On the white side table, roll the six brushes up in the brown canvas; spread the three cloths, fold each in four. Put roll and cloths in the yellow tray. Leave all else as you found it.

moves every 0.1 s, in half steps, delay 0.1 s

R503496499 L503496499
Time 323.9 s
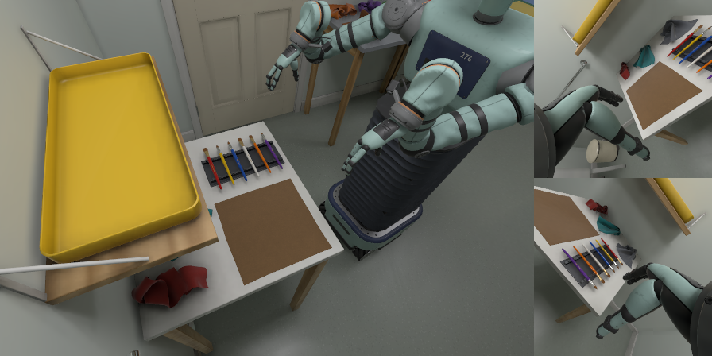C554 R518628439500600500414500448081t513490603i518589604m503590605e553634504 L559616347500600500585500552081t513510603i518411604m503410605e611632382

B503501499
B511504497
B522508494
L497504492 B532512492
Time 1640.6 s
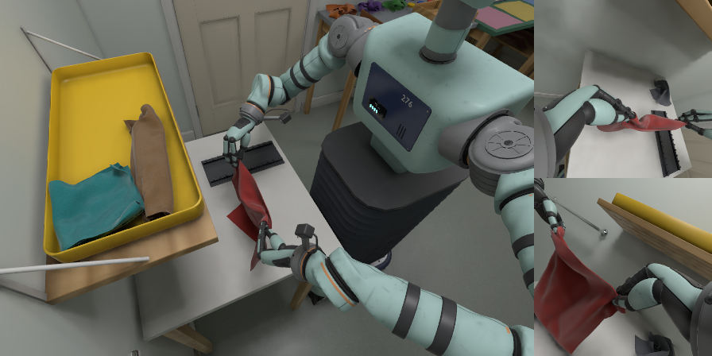C554 R485632357489586450432457441000t513534605i518541605m504538605e519646453 L505628311482531594574441533000t513456603i522461605m505457607e596585247

R533536514497500505500 L532534516501502494500
R532536516498500504500 L532536516501502494500
R532538516498500504500 L532536516503500495500
R535540515497500505500 L533538514503500495500
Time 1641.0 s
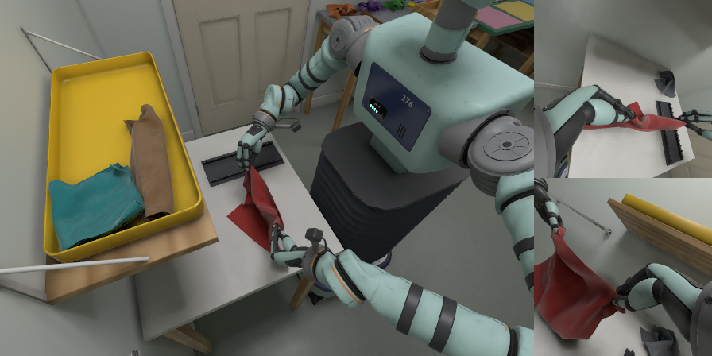C554 R492640360485584448433453442000t513534605i518541605m504538605e531651459 L512637314484530594571437532000t513456603i522461605m505457607e598587247

R537538516497500505500 L534540517504500493500
R536538518498500504500 L534538517504500493500
R535538515498498504500 L535538515501500494500
R532538516498498504500 L534536517501500494500
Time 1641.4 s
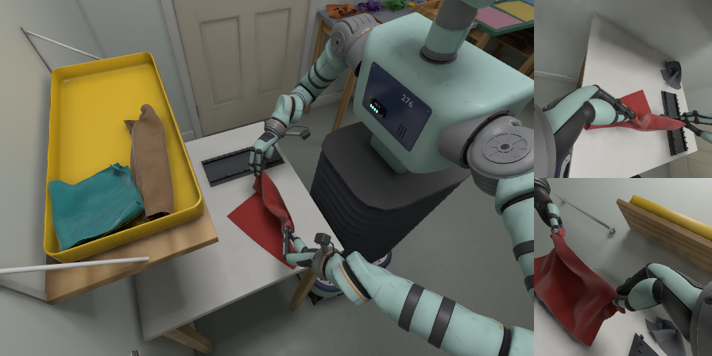C554 R500650364482583447435450443000t513534605i518541605m504538605e545653465 L520646317485528595568433530000t513456603i522461605m505457607e600590247

R532536516498500504500 L532534516503500495500
R530532515 L529530514503500495500
R531528513499500502500 L530528515
R531528513499500502500 L530528515502500496500
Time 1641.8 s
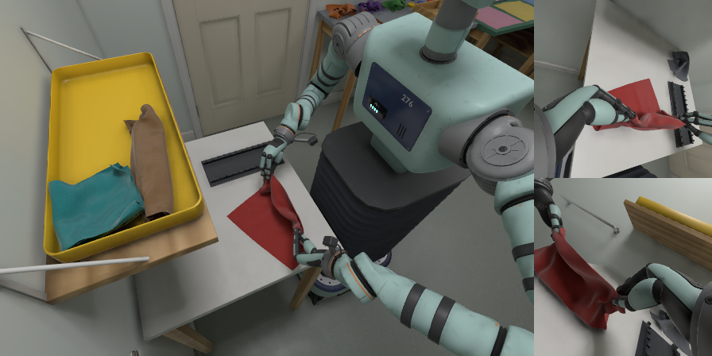C554 R506658367481582446437447443000t513534605i518541605m504538605e556653470 L526654320486527595565430529000t513456603i522461605m505457607e602594247

R530528515498500504500 L530526515502500496500
R530526515 L530526515500500496500
R529526514499500502500 L529526514500500496500
R527524513499500502500 L530524512
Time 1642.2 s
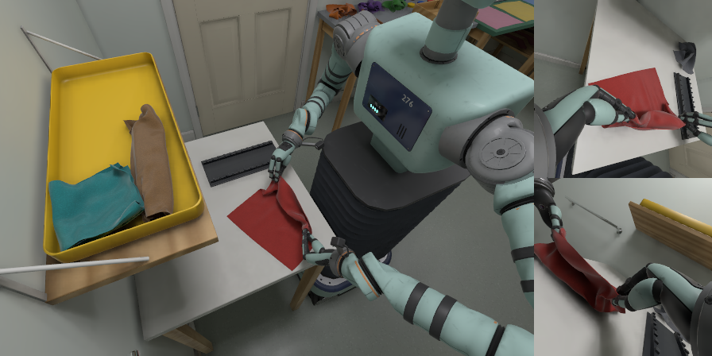C554 R513664370479581445438446444000t513534605i518541605m504538605e567651473 L533661323487526596563428528000t513456603i522461605m505457607e605599248

R525520512 L526520511501500498500
R522518509499500502500 L521516511
R516512508 L518512509501500498500
R513508506 L512508508
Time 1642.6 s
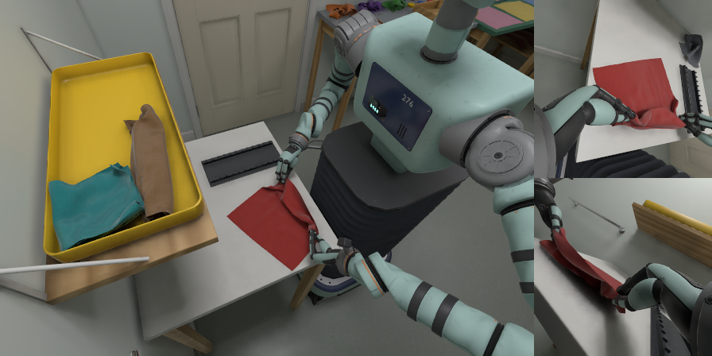C554 R518670372478580445438445444000t513534605i518541605m504538605e575649475 L538666326487526596562427528000t513456603i522461605m505457607e608603249

R507504504 L506502505
hold
hold
hold
Rt501513495i498494497m499500498
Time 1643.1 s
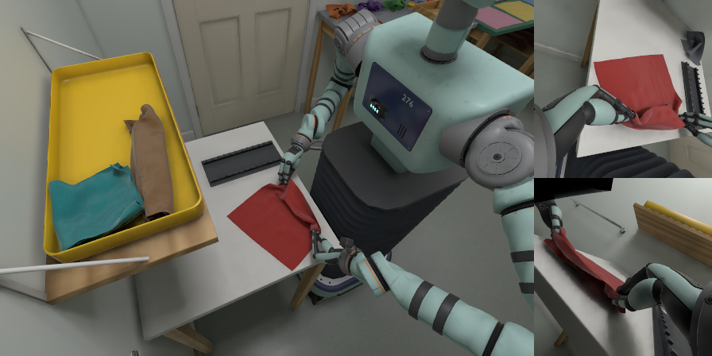C554 R520671373478580445438444444000t513534605i518541605m504538605e577648475 L540667326487525596561426528000t513456603i522461605m505457607e609604249

Rt500497499i499508501m499513501
Rt500486500i500516501m499519500
Rt500483500i500516500
Ri500514499m500513500
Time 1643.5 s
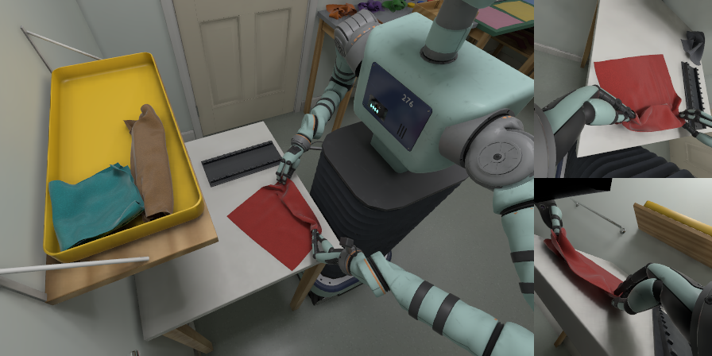C554 R520671373478580445438444444011t512528604i518551606m503552605e577648475 L540667326487525596561426528000t513456603i522461605m505457607e609604249

Rt500494500i500507499m500506500
Ri500502500
hold
hold
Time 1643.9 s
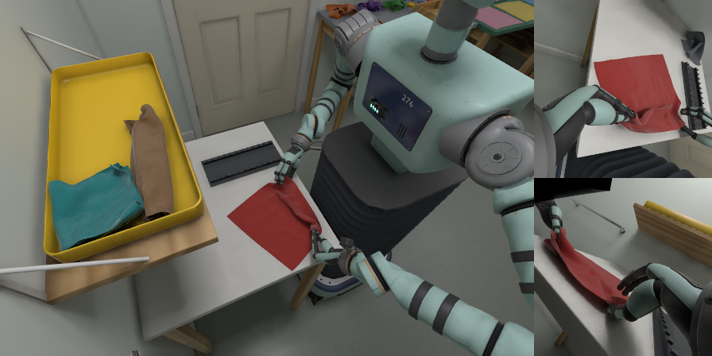C554 R520671373478580445438444444029t512518605i518560605m503560605e577648475 L540667326487525596561426528000t513456603i522461605m505457607e609604249

hold
R501496503
hold
hold
R502496501
R502494501
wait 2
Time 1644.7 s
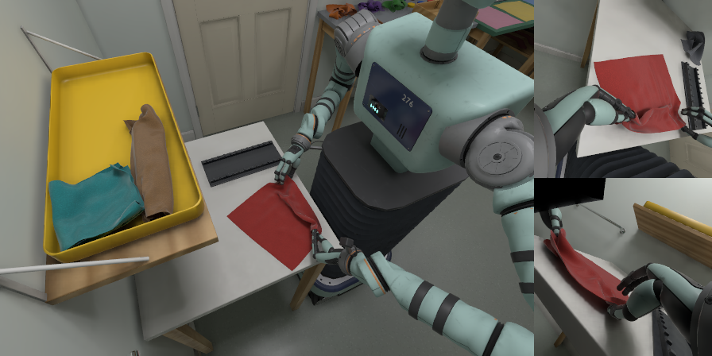C554 R520670373478580445438444444029t512518605i518559606m503560605e577648476 L540667326487525596561426528000t513456603i522461605m505457607e609604249

R501494503t500499500i500501500
R501490507502498501500
R500488513504494502500
R499486520506488501500
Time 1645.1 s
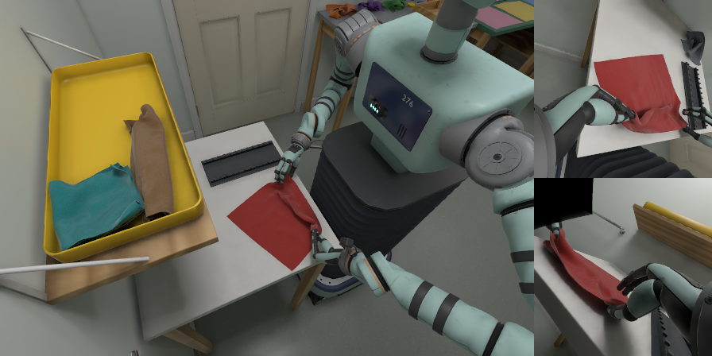C554 R520670373478581445439445443029t512518605i518560606m503560605e576648477 L540667326487525596561426528000t513456603i522461605m505457607e609604249

R499484524508484502500
R500482522510484503500
R499480515513482502500t500498500i500502500m500503500
R498478504513480502500t500495500i500505500m500506500 L502498501
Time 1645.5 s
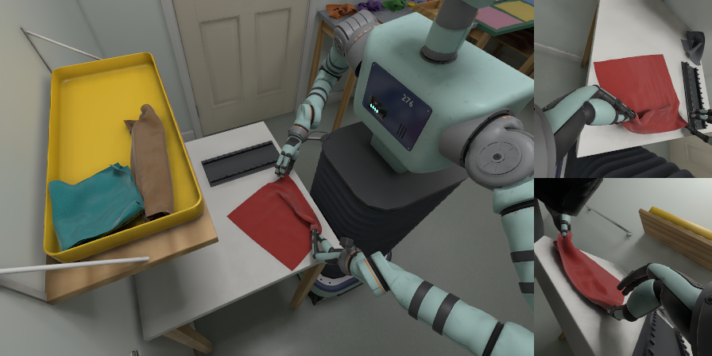C554 R520667378482584448446448434030t512518605i518560606m503560605e565642485 L540667326487525596561426528000t513456603i522461605m505457607e609604249

R495478493513480502500m500505500
R490476484514478503500
R487472478514474503500
R482472473514472503500
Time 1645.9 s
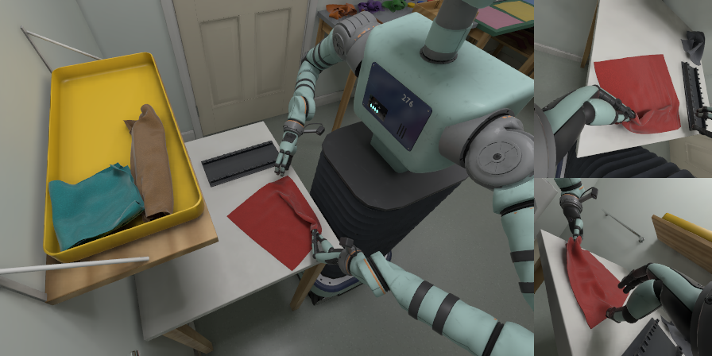C554 R519662377489589455458455421039t512513605i518565606m503565605e545637487 L540667326487526596561426528000t513456603i522461605m505457607e609604249

R482474469517472502500
R482474464517474502500
R483476462516474504500
R485482463516474504500
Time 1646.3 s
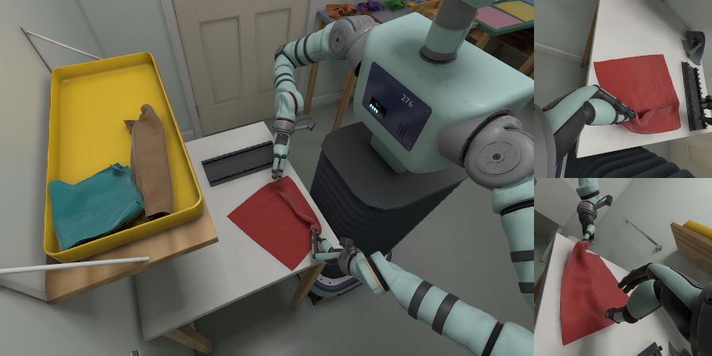C554 R514657370495593465477465409040t512513605i518565606m503566605e520629480 L540667326487526596561426528000t513456603i522461605m505457607e609604249

R487488462515474501500t500498500i500502500m500502500
R491494455515476501500t500496500i500504500m500504500
R496498449514476503500
R502504438514476503500
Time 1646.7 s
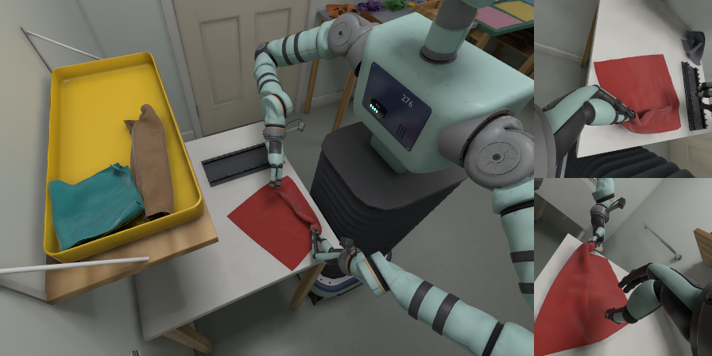C554 R511656361499597476496476403043t512512605i518567606m503567605e504622467 L540667326487526596561426528000t513456603i522461605m505457607e610604249

R504508428514476503500
R507512423514476503500
R511514420513476502500
R511516420513478502500
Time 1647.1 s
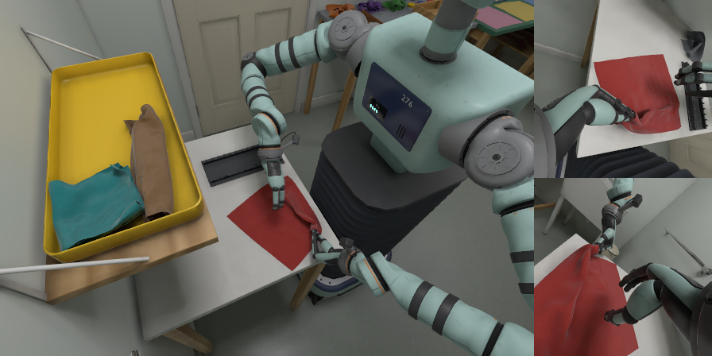C554 R512658346501599487514487402047t512509605i518569606m503569605e494620446 L540667326487526596561426528000t513456603i522461605m505457607e610604249

R511518425512480504500
R512518432510484503500
R511518443506488501500
R508518462504490502500
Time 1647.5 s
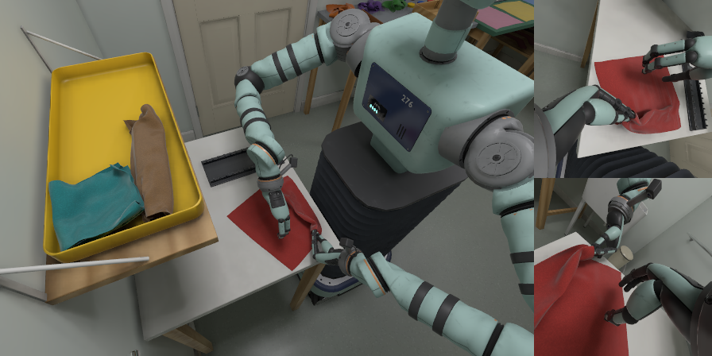C554 R514663329501600497530497405047t512509605i518569606m503569605e492619424 L540667326487525596561426528000t513456603i522461605m505457607e610604249

R505516476502494501500
R503514490502498501500
R502514501
R501516503
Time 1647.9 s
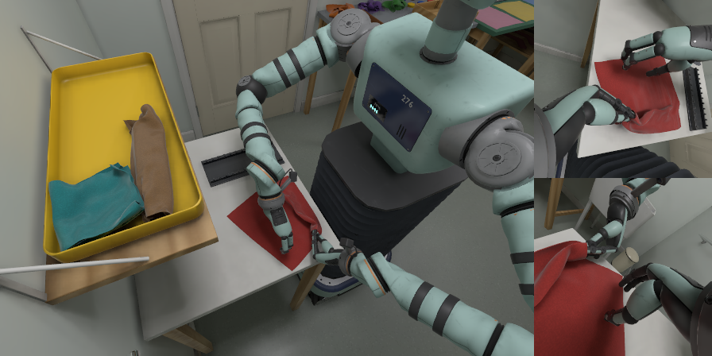C554 R515667322500600500535500406047t512509605i518569606m503569605e493619415 L540667326487525596561426528000t513456603i522461605m505457607e610604249

R501514503
R501512503
R501512503
R501508503
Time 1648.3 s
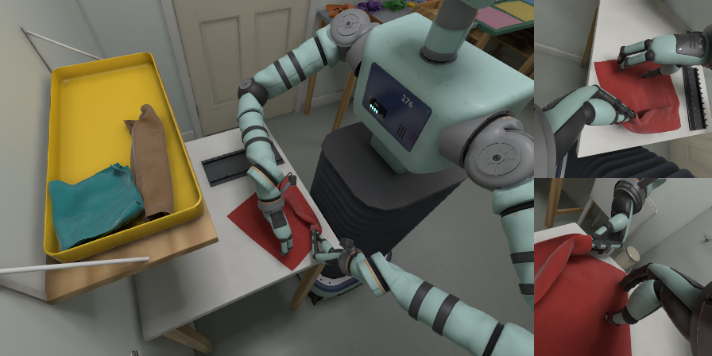C554 R515671323500600500535500406047t512509605i518569606m503569605e494622415 L540667326487525596561426528000t513456603i522461605m505457607e610604249

R501504503
R502502501
hold
R501496503
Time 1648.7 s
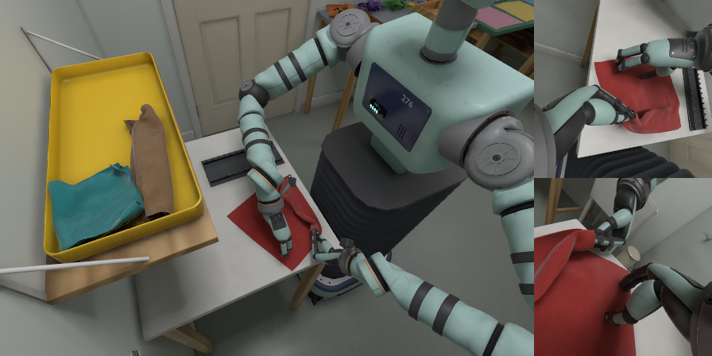C554 R515673323500600500535500406047t512509605i518569606m503569605e495623415 L540667326487525596561426528000t513456603i522461605m505457607e610604249

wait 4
R501496503
hold
hold
hold
R501498503
hold
R501498503
R501498503
R501500503
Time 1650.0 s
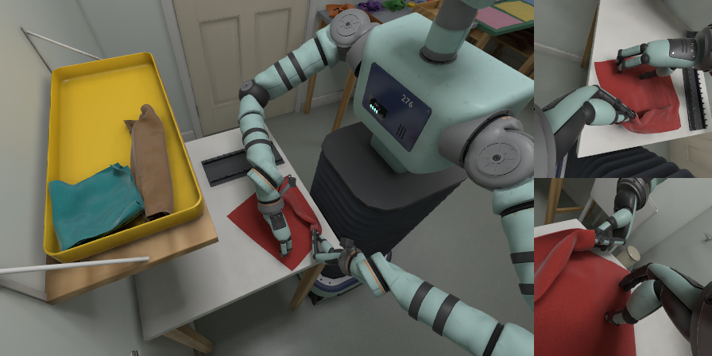C554 R515673323500600500535500406047t512509605i518569606m503569605e495623416 L540667326487525596561426528000t513456603i522461605m505457607e610604249

hold
R499500502500502500500
R496498500500504500500
R491498500499508502500
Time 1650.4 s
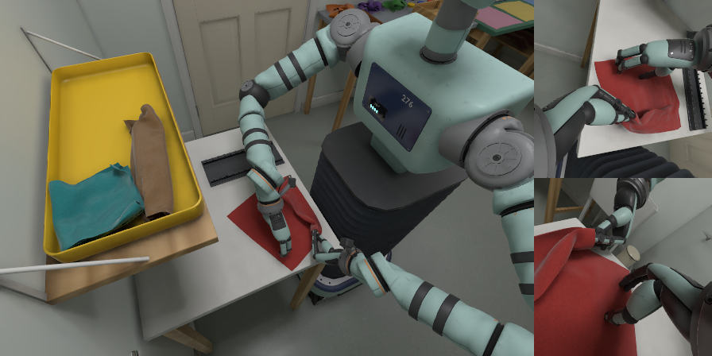C554 R515674323500600500534500406047t512509605i518569606m503569605e495623416 L540667326487525596561426528000t513456603i522461605m505457607e610604249

R487500500499512502500
R483498498498514499500
R481500497500514500500m500501500
R479500496500516500500
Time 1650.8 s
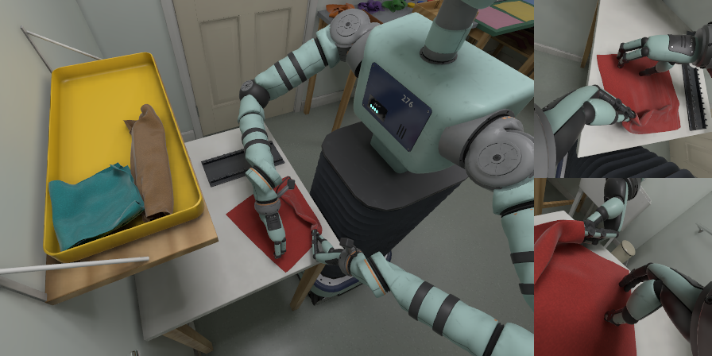C554 R511674322500600499525499403047t512509605i518569606m503569605e495623416 L540667326487525596561426528000t513456603i522461605m505457607e610604249

R479500498500516500500
R482502500500516500500
R482502500500514500500
R484500501500512500500i500501500
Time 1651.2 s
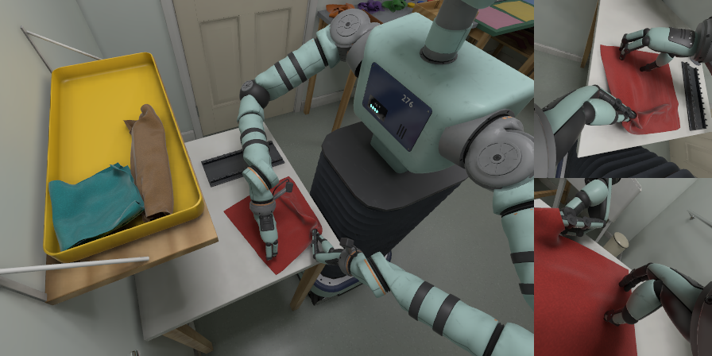C554 R507674321500600500514500401048t513509605i518569606m503570605e495623416 L540667326487525596561426528000t513456603i522461605m505457607e610604249

R484500501500510500500
R484502501500510500500
R483502503499512502500
R483500503499512502500m500500501
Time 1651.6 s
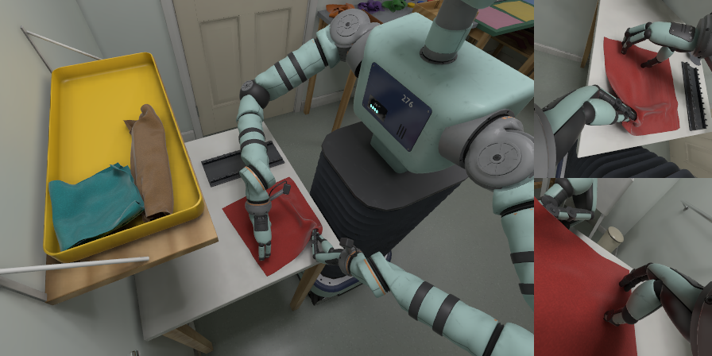C554 R503674320500600499505499400048t513509605i518570606m503570605e495624417 L540667326487525596561426528000t513456603i522461605m505457607e610604249

R483500503500510500500
R485502504500510500500
R487502504500510500500
R487500504502508501500
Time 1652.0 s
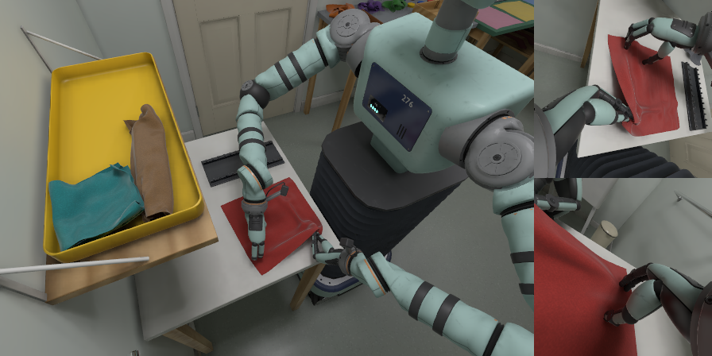C554 R500674321500600499497499400048t513509605i518570606m504570605e496624417 L540667326487525596561426528000t513456603i522461605m505457607e610604249

R488500505502506501500
R491502504500506500500
R494502504
hold
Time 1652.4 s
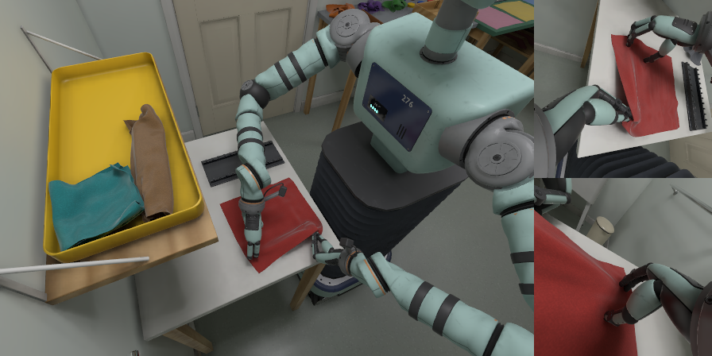C554 R497674321500600499492499400048t513509605i518570606m504569605e496624417 L540667326487525596561426528000t513456603i522460605m505457607e610604249

hold
Lt502484493
Rm499501500 Lt501493497i495505498m499505496
Rm499502500 L501498503t500510501i496493500m498494498
Lt499524502i496484500m499487499
Lt502522501i499483500m500486499
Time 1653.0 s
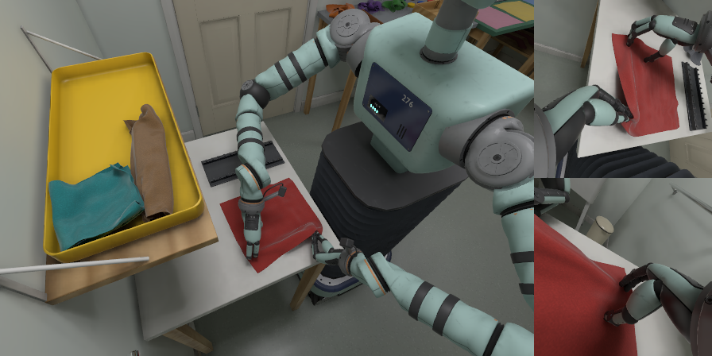C554 R497674321500600499492499400048t513509605i518570606m503570605e496624417 L540667326487525596561426528000t511457603i519457605m503451607e610604249

Lt504524500i498484499m500490498
Ri500499500 Lt501510500i499494500m500496499
Lt500504500i499499500
Rm500501501 Lm500501500
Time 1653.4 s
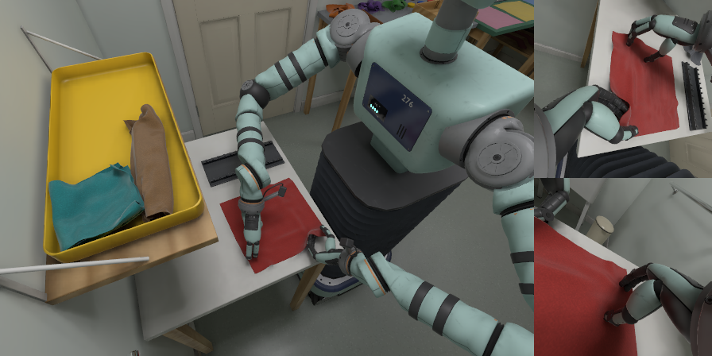C554 R497674321500600499492500400048t513509605i518570606m503570605e495624417 L540667326487525596561426528027t513481604i517441605m503441605e610604249

Lt500498500
L501498503i500501500m500501500
hold
hold
L501500503
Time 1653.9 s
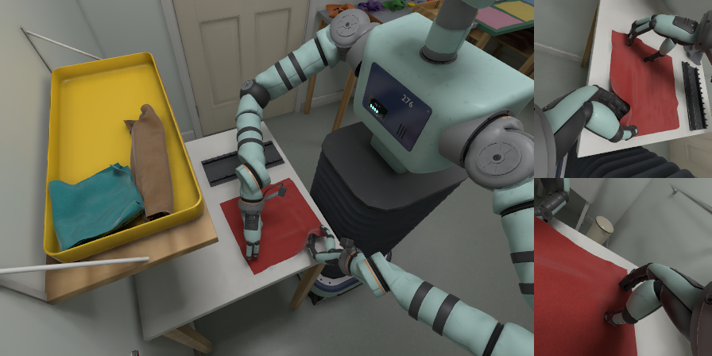C554 R497674321500600499492499400048t513509605i518569606m503570605e495624417 L540667326487525596561426528024t513479604i517442605m503442605e610604249

hold
Rm501501501
Lt499501500i500499500m500499500
L502496496
L507496490
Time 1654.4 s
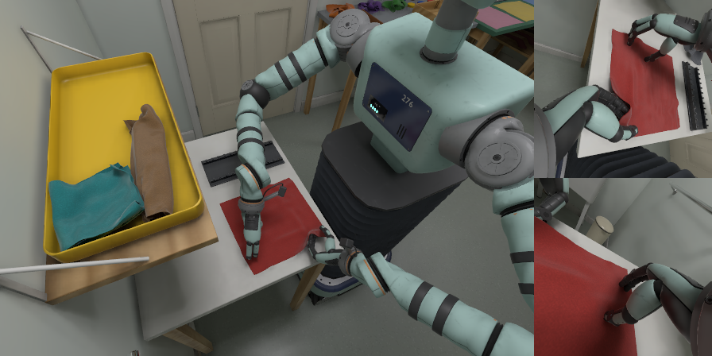C554 R497674321500600499492499400048t513509605i518569606m504570605e495624417 L540668326487525596561426528024t513479604i517442605m503442605e610605249

Rm500501500 L513496484
L515494479
Rt500500499 L515494474
L515492474e487452494
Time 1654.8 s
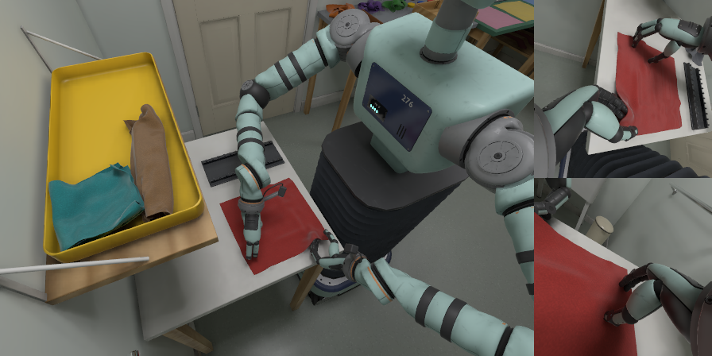C554 R497674321500600499492499400048t513509605i518569606m504570605e495624418 L542667322487525596561426528026t512480604i517441605m503441605e610599248

L512492481e499472497
R500500504t500503500i500498500m500498500 L508492488t500503500i500497500m500497500e513494500
R502496505502502501500t500506501i500497500 L503490495496502500500t500504500i500496500m500496500e507494499
R501492507502506501500t501513499i500492499m500496499 L498486499493504501500e492484498
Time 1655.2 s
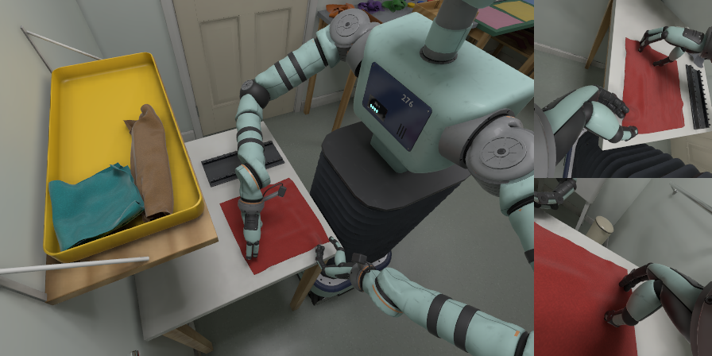C554 R497674321500600499492499400048t513509604i518569606m504570605e496624418 L545666317487525596561426528027t512480604i517441605m503441605e611592247

R499486511500508500500t501519497i500488498m500493499 L495480502487506503500e486474497
R502478514498510499500t500498500i500501500m500499500 L494476504481508502500e496484500
R503474517500514500500 L492474503476508504500e504492500
R503482513500510500500 L493482501483504503500e502500501
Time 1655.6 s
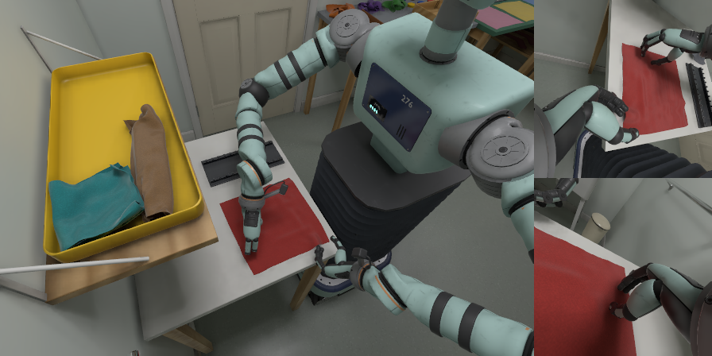C554 R497671323500600499486499401026t513524603i518560604m504564604e495624420 L544663316491534593563430532034t512483604i517438605m503437605e610588247

Le497504501
hold
hold
R501488507500504500500t500499500 L498490504493502501500
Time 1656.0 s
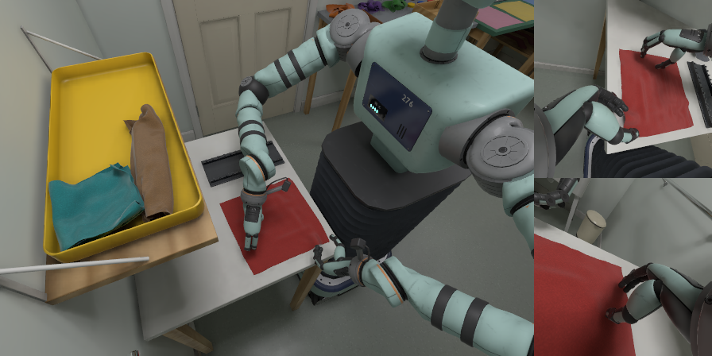C554 R497670324500600499482499402041t513513604i518567605m504567605e495623421 L543661316492541591565433536034t512484604i517437605m503437605e611588247

R502478514500510500500 L495480502480506504500
R503474517498516499500 L491476500473510505500
R504474520498518499500 L488476501473510505500
R503476521500516500500 L487478500473510505500
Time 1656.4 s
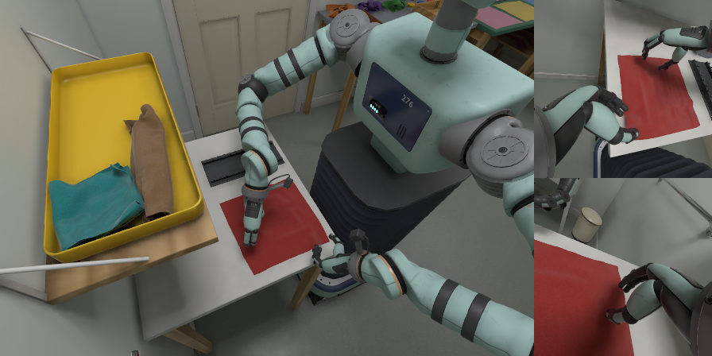C554 R497666326500600499475499403042t513512604i518567605m504567605e494623423 L542659315495552585568439541034t512484604i517437605m503437605e610586247

R503478521501516498500 L487480500470510505500
R503482521499518497500 L487484500473508505500
R503488521498518499500t500501500i500499500 L488488501476508504500t500502500i500499500m500499500
R503494521500516500500t500502500 L488492501476508504500m500498500
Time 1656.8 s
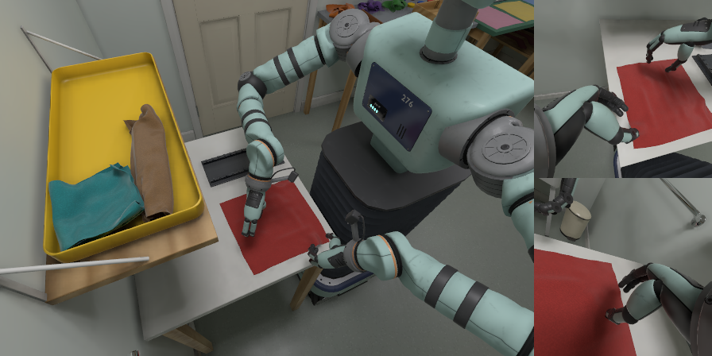C554 R498662330501600498462499407042t513512604i518567605m504567605e494623426 L539656314499568573573451548034t512484604i517437605m503437605e606585247

R503496526500518500500t500508500i500495500m500498500 L488496501476508504500i500499500
R501498530500520500500t500502500i500498500 L486498502476508504500m500499500
R502498532500520500500t500505500i500496500 L484500505475508505500
R503500535501522498500t500498500i500501500 L483502507475510505500
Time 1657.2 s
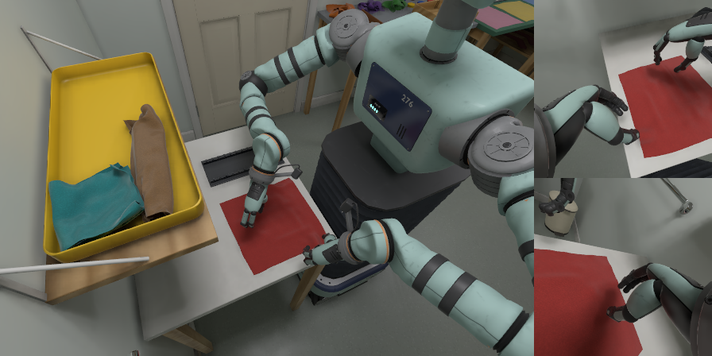C554 R498661335501600498449499414035t513517604i518564605m504565605e494624430 L535655313501581559577462551037t512485604i517436605m503436605e600587247

R502500537501524498500i500501500 L480504508473510505500
R501498538500524500500 L480504508473508505500
R503500539500524500500 L480504508473508505500
R503500539500524500500 L479506510474508503500
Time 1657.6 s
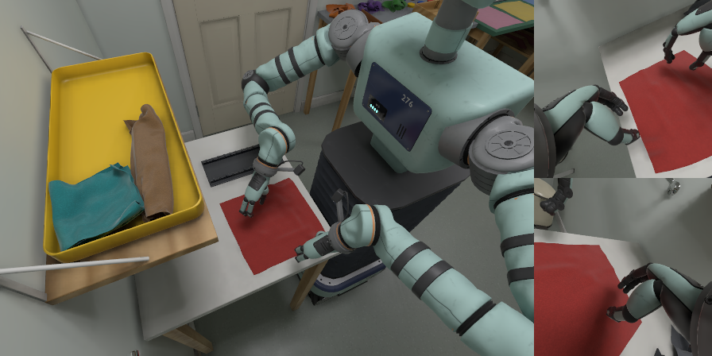C554 R498662343501600498435499424036t513515604i518564605m504565605e496627435 L531657314501591542582475551037t512485604i517436605m503436605e590590249

R501500538500522500500 L481508511476508504500
R501500538501522498500 L481508511478508504500
R504500538501522498500 L481508511478508504500e452510521
R503500535500520500500 L482506509479508503500
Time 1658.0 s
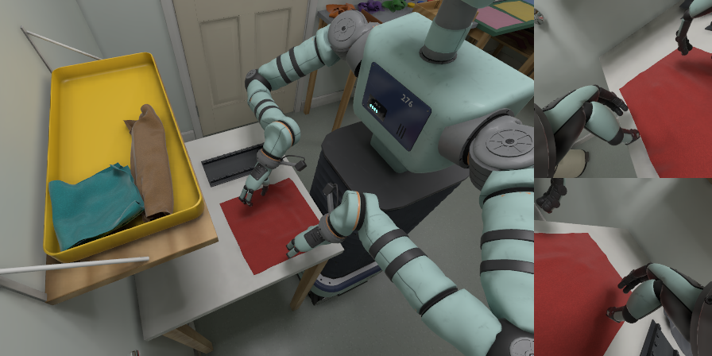C554 R498662352502600497422499437037t513515604i518564605m504565605e498629440 L526659315501597524586487550037t512485604i517436605m503436605e580594252

R502500532500518500500 L484506510480506504500
R502500528500516500500 L487506509483504503500
R503500526500516500500 L489506508486504502500
R503498521502512501500 L492506507489504504500
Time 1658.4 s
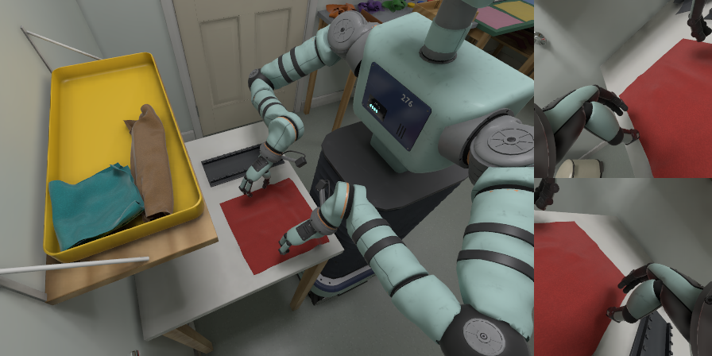C554 R498663359502600496414499449037t513515604i518564605m504565605e501631444 L522662317499600510588496547037t512485604i517436605m503436605e571596257

R503500517502508501500 L493504505492504503500
R502500510500506500500e498496504 L496502503496502500500
hold
R502496501
